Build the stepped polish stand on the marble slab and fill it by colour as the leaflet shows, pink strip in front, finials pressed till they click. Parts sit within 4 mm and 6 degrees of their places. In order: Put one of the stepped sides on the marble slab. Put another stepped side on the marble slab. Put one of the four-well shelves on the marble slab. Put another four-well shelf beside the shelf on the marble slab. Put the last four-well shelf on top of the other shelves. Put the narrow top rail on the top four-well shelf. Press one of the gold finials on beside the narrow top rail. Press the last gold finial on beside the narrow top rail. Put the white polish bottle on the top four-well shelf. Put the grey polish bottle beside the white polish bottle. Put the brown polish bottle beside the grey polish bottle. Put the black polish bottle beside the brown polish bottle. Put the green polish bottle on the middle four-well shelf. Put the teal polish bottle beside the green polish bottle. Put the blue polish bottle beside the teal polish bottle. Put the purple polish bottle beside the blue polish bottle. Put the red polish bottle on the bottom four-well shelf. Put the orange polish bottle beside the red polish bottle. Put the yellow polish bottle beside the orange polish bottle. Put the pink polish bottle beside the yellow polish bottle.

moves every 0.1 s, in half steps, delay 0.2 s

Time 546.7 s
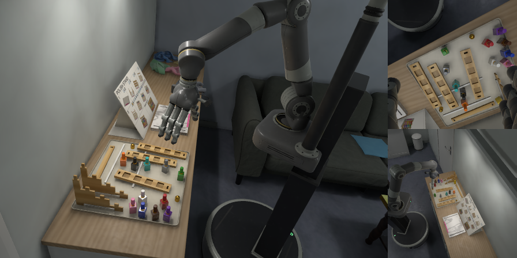C534 R510646468500600500444500417152t500408676i530590678m500590678r470590678e593535503

hold
R501500502
R500500503 B500500501
B500500503
R500500503 B500500505
R499500506500502500500 B500500506
R499498508 B500500507
R498498510500502500500 B500500508
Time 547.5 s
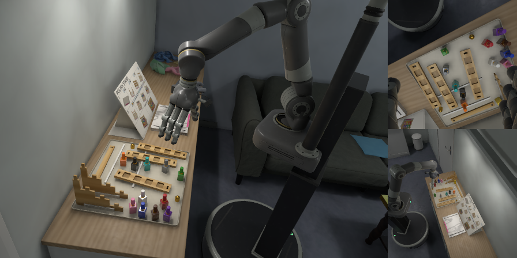C534 R510646467500600500445500417152t500408676i530590678m500590678r470590678e592535503

R497500513500502500500 B500500509
R499500514500504500500 B500500510
R498500517500504500500 B500500511
R497500518500504500500 B500500513
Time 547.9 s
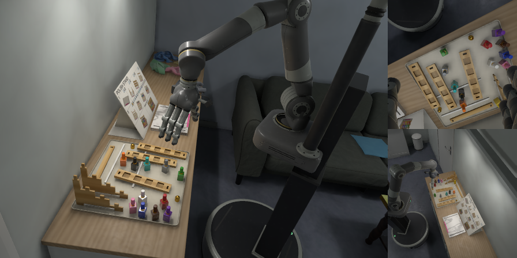C534 R511646466500600500445500416152t500408676i530590678m500590678r470590678e593535502

R494500521500504500500 B500500514
R495500522500504500500 B500500515
R495500525500506500500 B500500516
R494500528500506500500 B500500517
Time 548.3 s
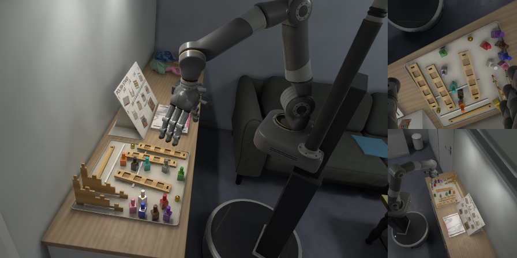C534 R511646465500600500446500416152t500408676i530590678m500590678r470590678e593535501

R493500529500506500500 B500500517
R492500532500506500500 B500500518
R494500533500508500500 B500500520
R494500533500508500500 B500500521
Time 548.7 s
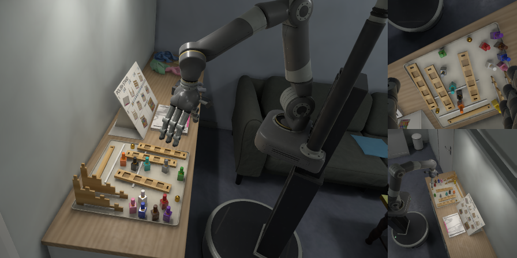C534 R511646464500600500447500415152t500408676i530590678m500590678r470590678e593535500

R492500535500508500500 B500500521
R491498536500508500500 B500500521
R490498539500508500500 B500500522
R490500539501508502500 B500500523
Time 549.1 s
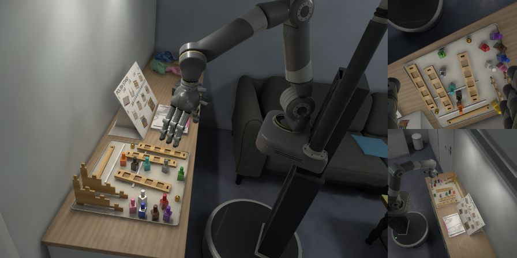C534 R511646463500600499447500415152t500408676i530590678m500590678r470590678e593534498

R491500540501508502500 B500500523
R491500540502508499500 B500500523
R491500543502508499500 B500500524
R488500543500510500500 B500500524
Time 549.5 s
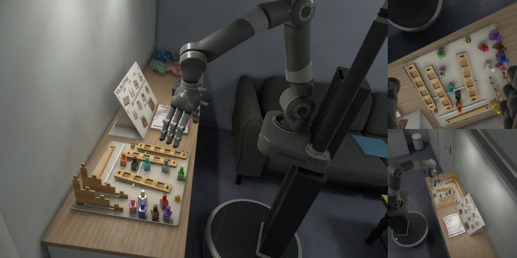C534 R511646463500600500447500415152t500408676i530590678m500590678r470590678e594534497

R488500543500510500500 B500500524
R490500544500510500500 B500500524
R490500544500510500500 B500500525
R490500544500510500500 B500500525
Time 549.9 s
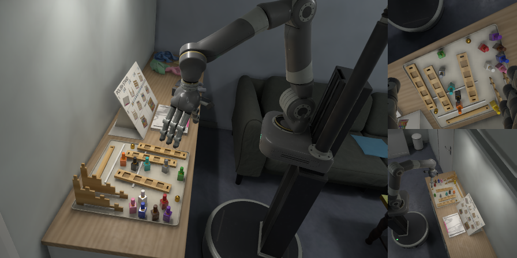C534 R511646462500600500448500415152t500408676i530590678m500590678r470590678e594534495

R491500543500508500500 B500500524
R490500544500508500500 B500500524
R490500544500510500500 B500500524
R490500544500510500500 B500500523
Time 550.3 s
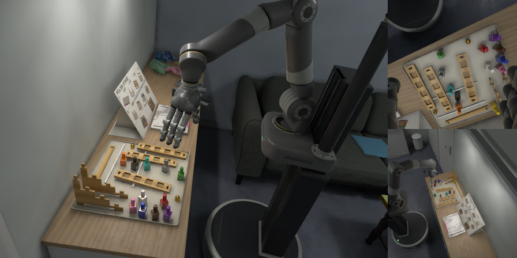C534 R512646462500600500448500415152t500408676i530590678m500590678r470590678e595533494

R490500544501510502500 B500500523
R488498543501510502500 B500500523
R490498542502510499500 B500500522
R490500542502508499500 B500500521
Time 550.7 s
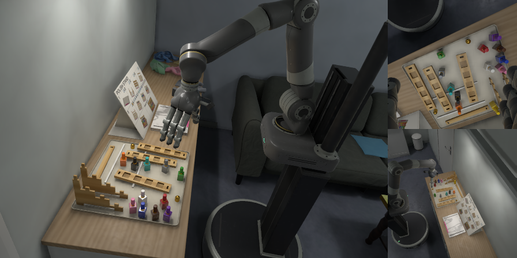C534 R512646462500600500448500415152t500408676i530590678m500590678r470590678e595533492

R490500542500508500500 B500500521
R491500540500508500500 B500500520
R492500538500508500500 B500500519
R491500536500508500500 B500500519
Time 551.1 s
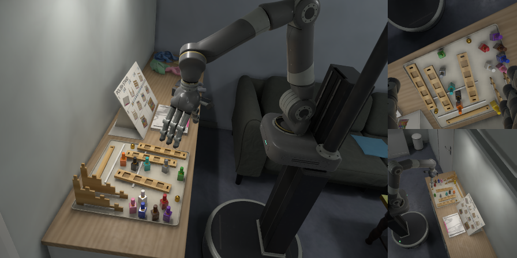C534 R511646463500600500448500415152t500408676i530590678m500590678r470590678e595533491

R492500535500508500500 B500500518
R494500533500508500500 B500500517
R492500535500508500500 B500500516
R492500532500506500500 B500500515
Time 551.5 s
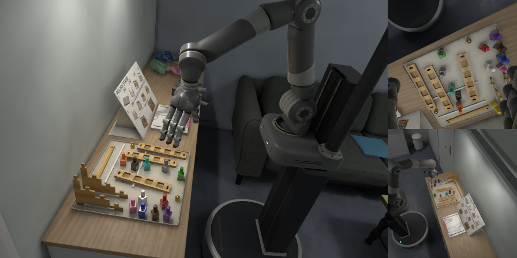C534 R511646463500600500447500415152t500408676i530590678m500590678r470590678e596533490

R493500529500506500500 B500500513
R493500526500506500500 B500500512
R493500526500506500500 B500500511
R495500522 B500500511
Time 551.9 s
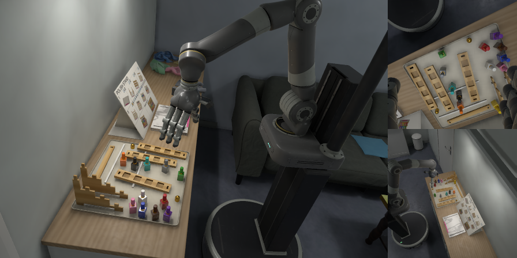C534 R511646464500600499446500416152t500408676i530590678m500590678r470590678e596533490

R496498521501504502500 B500500509
R497498518501506502500 B500500508
R497500518 B500500506
R497502515502502499500 B500500505
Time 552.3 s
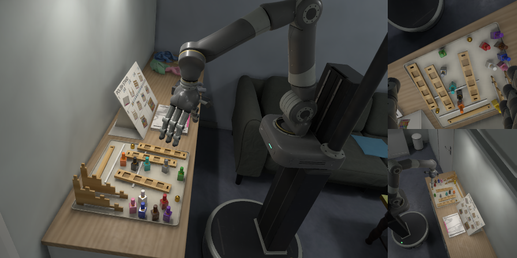C534 R511646465499600500446500416152t500408676i530590678m500590678r470590678e596533489

R497500513502502499500 B500500504
R496500508500502500500 B500500503
R498500507
R500500510500502500500
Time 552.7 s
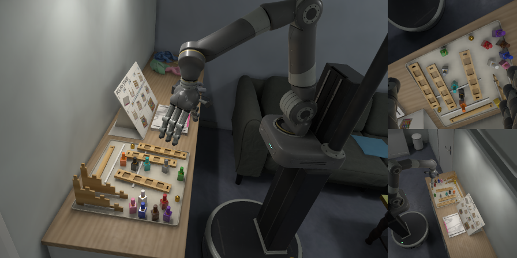C534 R511646466500600500445500416152t500408676i530590678m500590678r470590678e596533489

R503500510 B502500500
R508500507500502500500 B504500500
R510500502 B506500500
R514500501 B508500500
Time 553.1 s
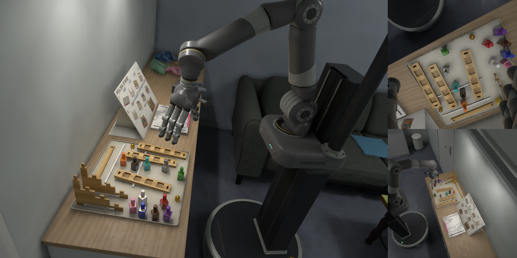C534 R511646467500600500444500417152t500408676i530590678m500590678r470590678e596533489

R520500502 B510500499
R523500502 B511500499
R523498502 B512500500
R525500503 B513500500
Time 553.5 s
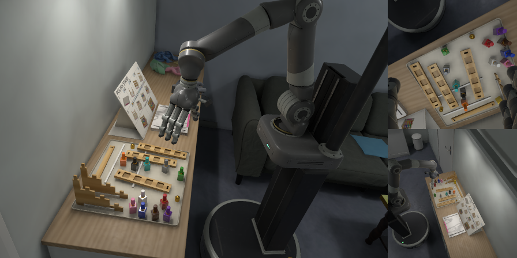C534 R510646468500600500444500417152t500408676i530590678m500590678r470590678e596531490

R528500503 B514500500
R531500503 B515500500
R531498503 B516500500
R531500503 B516500500
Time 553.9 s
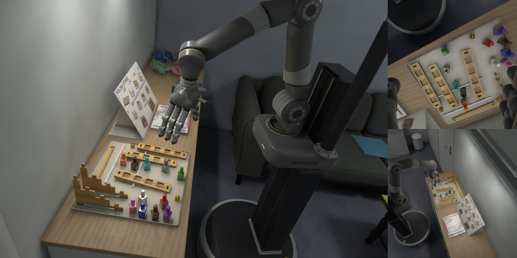C534 R510646468500600500444500417152t500408676i530590678m500590678r470590678e595530490

R531500503 B516500500
R531500503 B515500500
R529500505 B515500500
R528500503 B514500500
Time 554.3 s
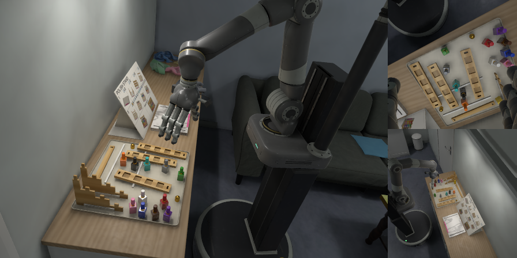C534 R510646468500600500444500417152t500408676i530590678m500590678r470590678e594529490

R525500503 B513500500
R523500502 B511500500
R520498502 B510500500
R517500502 B509500500
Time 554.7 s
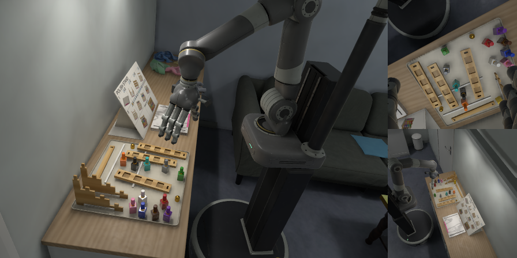C534 R510646468500600500444500417152t500408676i530590678m500590678r470590678e594528490

R514500501 B507500500
R508500501 B505500500
R507500502 B503500500
R503500500
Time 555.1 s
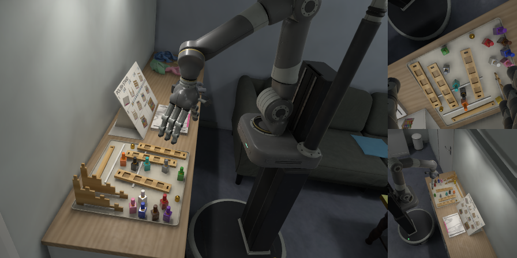C534 R510646468500600500444500417152t500408676i530590678m500590678r470590678e593528490

hold
hold
hold
R484504493500498500500t500504500i500496500m500496500r500496500
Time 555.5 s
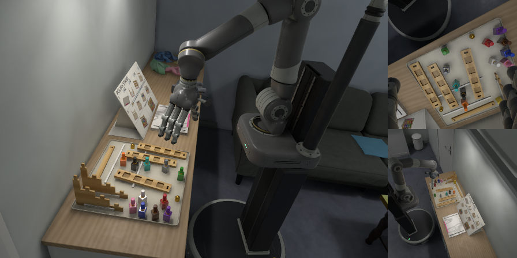C534 R510646468500600500444500417152t500408676i530590678m500590678r470590678e593528490

R469508484500496500500t500512500i500488500m500488500r500488500
R460512479500494500500
R458514477498494501500t500510499i500490499m500490499r500490499
R458514477498494501500t500508499i500490499m500490499r500490499
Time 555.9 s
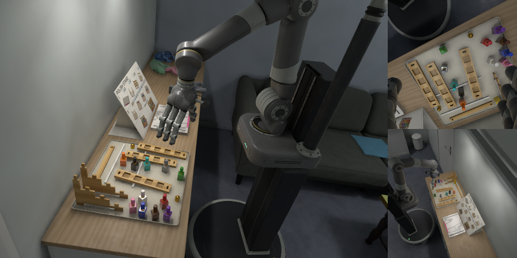C534 R505647465500600500447500415139t500417677i530580679m500580679r470580679e586528489

R457514478498494501500t500507500i500489500m500489500r500489500
R457514478498494501500t500506500i500488500m500488500r500488500
R458514477498492501500t500507500i500488500m500488500r500488500
R458514477498492501500t500507500i500488500m500488500r500488500
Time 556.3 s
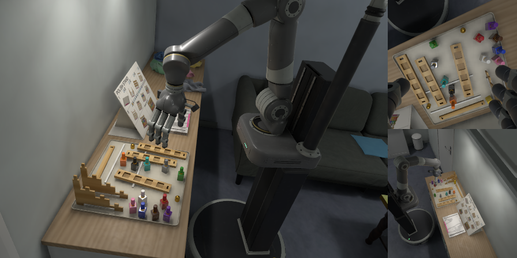C534 R495651460500600500451500413119t500425676i530567678m500567678r470567678e576531486

R457516478498492501500t500508499i500488500m500488500r500488500
R457516478498492501500t500509499i500488500m500488500r500488500
R458514477500492503500t500510499i500488500m500488500r500488500
R458514477498492504500t500510500i500488500m500488500r500488500
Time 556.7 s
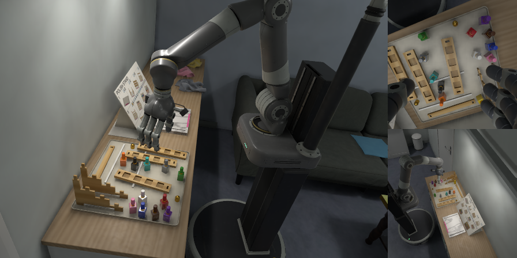C534 R487654455500600499455499410099t500433676i530555678m500555678r470555678e565534484

R458514477497492503500t500511500i500488500m500488500r500488500
R457514478498492501500t500511500i500488500m500488500r500488500
R457514478498492501500t500511500i500488500m500488500r500488500
R458514477498492501500t500512500i500488500m500488500r500488500
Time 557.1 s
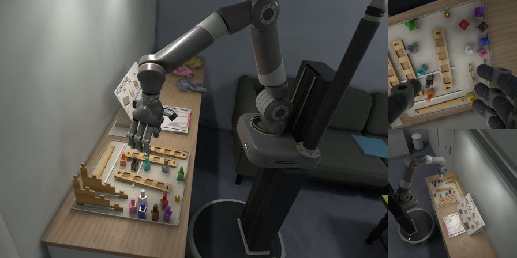C534 R477657450499600498461498408074t500444676i530541678m500541678r470541678e556539482

R457514478498490501500t500512500i500488500m500488500r500488500
R456514477498490501500t500512500i500488500m500488500r500488500
R457514478498492501500t500512500i500488500m500488500r500488500
R458514477498492501500t500512500i500495500m500495500r500495500
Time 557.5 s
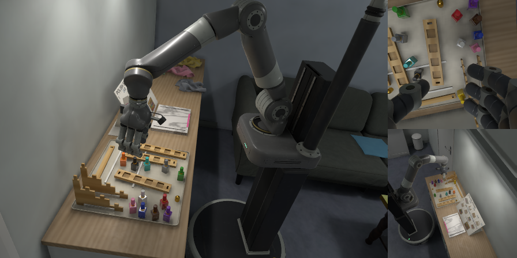C534 R466660444500600497469497405044t500458676i530525678m500525678r470525678e547545479

R458514477498492501500t500512500i500495500m500495500r500495500
R457516478498492501500t500512500i500498500m500498500r500498500
R457516478498492501500t500512500
R457514478497492503500t500502499i500498499m500498499r500498499
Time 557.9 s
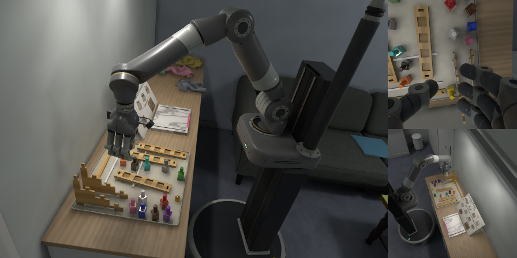C534 R458663440500600496474497404025t500470676i530518678m500518678r470518678e538552477

R458514477497492503500t500508497i500494498m500494498r500494498
R457514478498492501500t500502500i500499500m500499500r500499500
R457516478498492501500t500508498i500497499m500497499r500497499
R457516478498492501500t500512496i500496498m500496498r500496498
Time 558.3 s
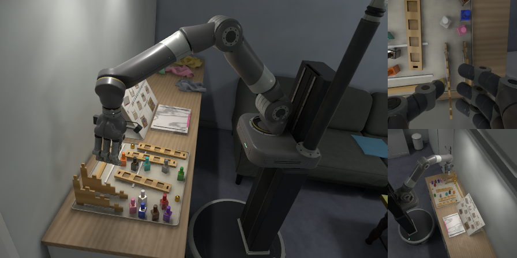C534 R448667435499600495480495402013t500478674i530515677m500515677r470515677e531560474

R458514477498494501500t500498501i500502501m500502501r500502501
R458514477500494503500t500501500i500500501m500500501r500500501
R457516478500494503500t500495503i500505502m500505502r500505502
R457516478498494501500t500498502
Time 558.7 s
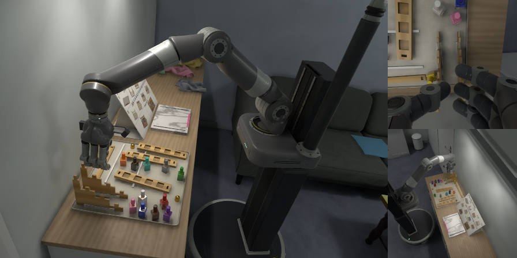C534 R439670430500600494485494401006t500484673i530513677m500513677r470513677e524570471

R458516480498494501500
R469522484498496501500i500501500m500501500r500501500
R481526489500496500500
R491518495
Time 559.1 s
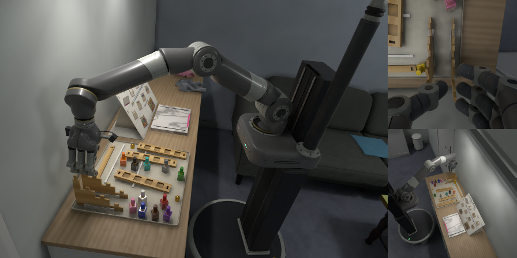C534 R429674425500600494490494401013t500481676i530517678m500517678r470517678e517582467

hold
hold
hold
R500518500
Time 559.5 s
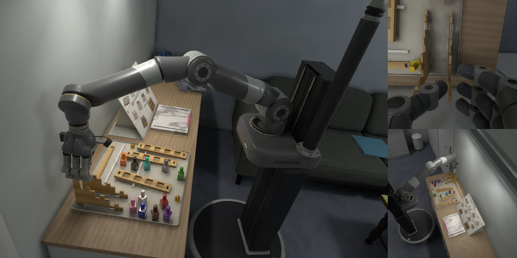C534 R428677424500600494491494401013t500481676i530517678m500517678r470517678e516585466

R500538500
R498562501498500501500
R498576501
R501580502
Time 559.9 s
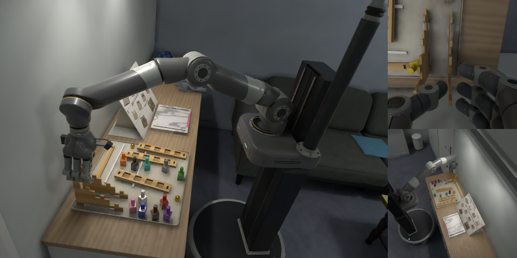C534 R428683424500600494491494401013t500481676i530517678m500517678r470517678e515588466

R500568500
R500548500
R500530500
R500514500
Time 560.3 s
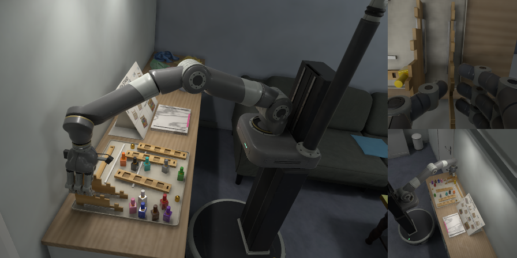C534 R428700424500600493491493401013t500481676i530517678m500517678r470517678e512595466

hold
R501500502
hold
R500500500t500504500i500496500m500496500r500496500
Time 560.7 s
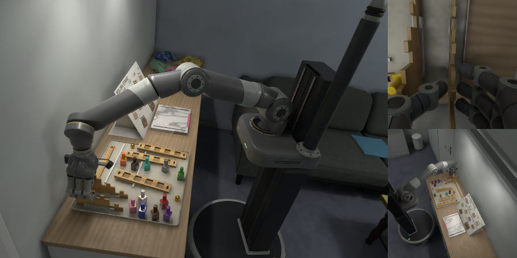C534 R428701424499600493492493401013t500481676i530517678m500517678r470517678e512596466

Rt500505500i500495500m500495500r500495500
R500502500t500505500m500495500r500495500
R500502500t500505500i500495500m500495500r500495500
Rt500505500i500495500m500495500r500495500
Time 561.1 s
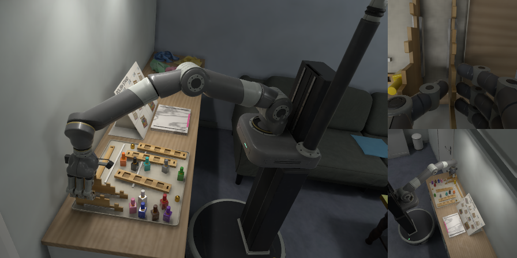C534 R428702424499600493491493401005t500484676i530513678m500513678r470513678e512596466

Rt500501500i500499500m500499500r500499500
Rt500509496i500496498m500496498r500496498
Rt500518491i500492496m500491496r500491496
R500498500t500525487i500488494m500487494r500487494
R500480500t500523487
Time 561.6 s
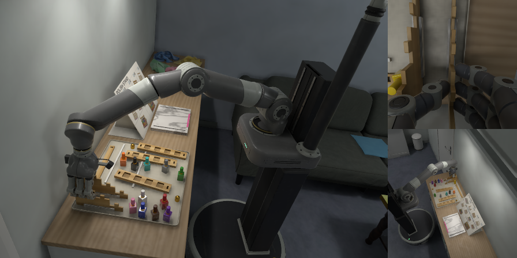C534 R428702424499600493491493401001t500486676i530511678m500511678r470511678e512596466

R501456502t500523488i500487495
R504424505
R507404512m500487495
R517394525r500487494
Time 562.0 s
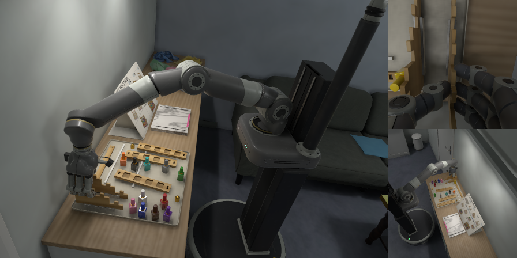C534 R428695424499600493491493401000t500487675i530511678m500511678r470510678e514590467

R528396541
R542414561
R553436581500500497500
R561464592
